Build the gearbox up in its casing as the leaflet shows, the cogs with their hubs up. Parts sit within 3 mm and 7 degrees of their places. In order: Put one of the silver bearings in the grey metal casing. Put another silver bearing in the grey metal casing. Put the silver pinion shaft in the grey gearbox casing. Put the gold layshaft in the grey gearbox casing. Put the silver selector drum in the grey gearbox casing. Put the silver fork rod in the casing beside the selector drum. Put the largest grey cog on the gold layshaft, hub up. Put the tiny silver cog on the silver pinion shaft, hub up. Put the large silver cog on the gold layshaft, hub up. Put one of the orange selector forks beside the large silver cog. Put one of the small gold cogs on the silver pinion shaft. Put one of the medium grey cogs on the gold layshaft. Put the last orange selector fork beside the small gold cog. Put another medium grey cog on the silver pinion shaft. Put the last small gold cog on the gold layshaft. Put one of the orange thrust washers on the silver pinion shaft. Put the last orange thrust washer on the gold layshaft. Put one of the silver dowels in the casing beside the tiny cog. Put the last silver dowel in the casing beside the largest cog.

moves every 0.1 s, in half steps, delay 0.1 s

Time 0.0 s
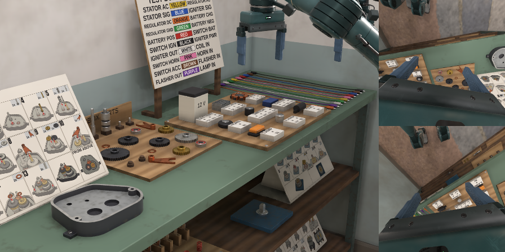C519 R629590666500600500414500449110e699551685 L552581604500600500415500448110e581539536

hold
B501501502
B503503507
B507506515
B511510523
B514513531
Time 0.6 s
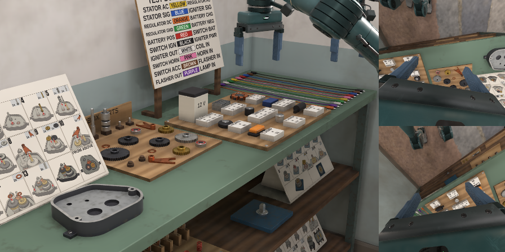C519 R624590664500600500416500446110e695551685 L549580600500600500416500445110e580539534

B517516538
B520519544
B523522550
B525524556
B527526562
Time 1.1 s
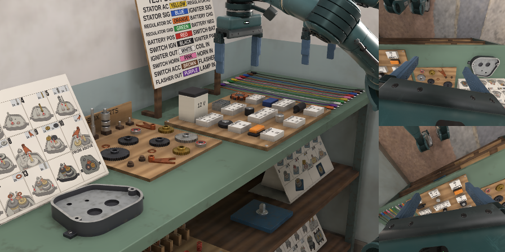C519 R601590657500600500424500435110e666551687 L535580583500600500425500434110e576539521

B529529568
B531531571
B533534576
B535535579
B535535580
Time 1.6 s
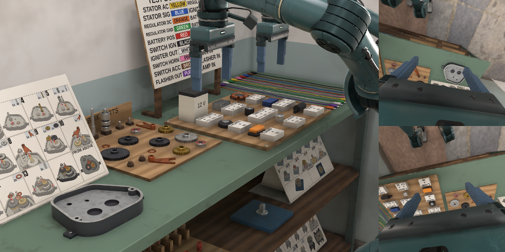C519 R558590631500600500446500416110e618551681 L517581542500600500447500415110e573539497

B536536582
B536537583
B536537584
B536537584
B535536582
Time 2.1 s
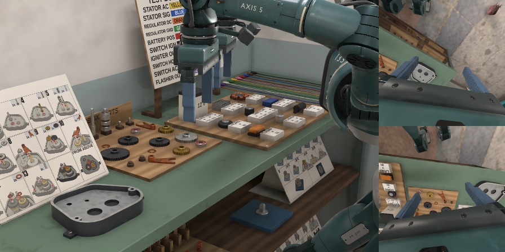C519 R523590591500600500474500403110e565551657 L511581493500600500476500403110e579539468

B534535579
B534534578
B532532573
B531531571
B529529567
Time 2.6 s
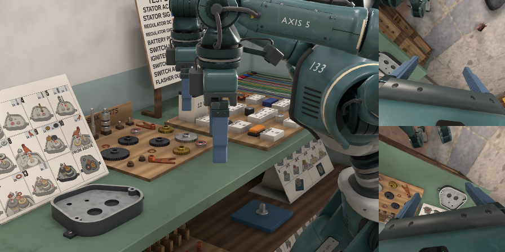C519 R502590545500600500504500400110e523551620 L520581448500600500505500400110e592539443

B527527561
B525524556
B522521550
B520518544
B517515536
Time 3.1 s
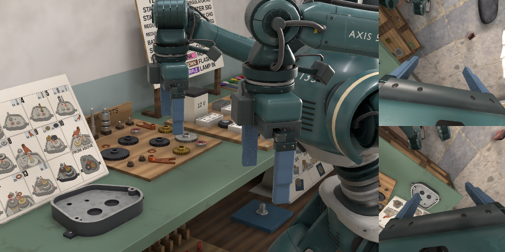C519 R496590509500600500525500403110e499551585 L534581418500600501526501403110e606539428

B513512528
B509509521
B506506514
B503503507
hold
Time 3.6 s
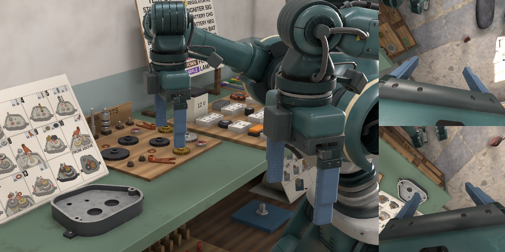C519 R496590494500600500533500406110e492551567 L542581406500600501534501406110e614539422

hold
hold
hold
R500506515500504500460
R500514537500506500460
